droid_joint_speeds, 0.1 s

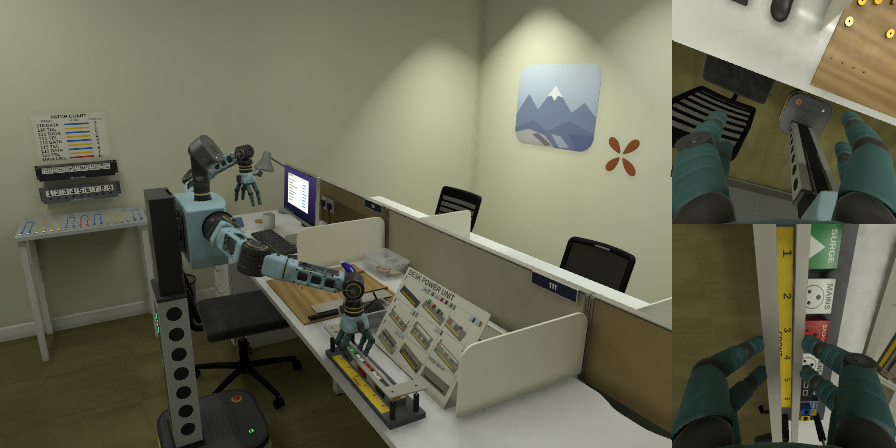R joints 56 90 -73 64 98 -74 -27, 348 -673 855, 1 -1 -100, 100 -1 1, 33, tips 19 -25 130, 19 24 131, -19 24 131, -19 -25 130. L joints 151 83 -114 126 -61 115 -22, 310 321 1127, 0 1 -100, 34 -94 -1, 112, tips 19 66 131, 19 -66 131, -19 -66 131, -19 66 131. Torso joints 671. Base. Camera -272 -1890 1672, 40 87 -28, 90 -43 -2

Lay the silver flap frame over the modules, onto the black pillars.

[-0.08, 0.10, -0.08, 0.12, 0.13, 0.29, -0.01, 0.84, 0.000, 0.000, 0.000, 0.000, 0.000, 0.000, 0.000, 0.000, 0.000, 0.000, 0.000, 0.000, 0.00, 0.00, 0.00, 0.00, 0.00, 0.00, 0.00, 0.00, 0.000, 0.000, 0.000, 0.000, 0.000, 0.000, 0.000, 0.000, 0.000, 0.000, 0.000, 0.000, 0.000, 0.000, 0.000, 0.00]
